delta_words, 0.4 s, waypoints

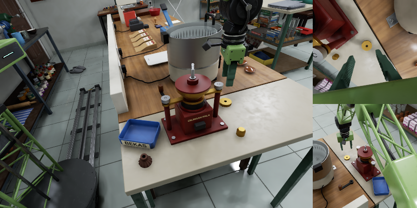R 217 343 529, -1 100 0, 12 0 99, 58. Base. Camera 461, -8 62 78, 99 13 0

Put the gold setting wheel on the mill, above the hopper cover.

R right 8 down 112 away 5 cw 1 B500500500
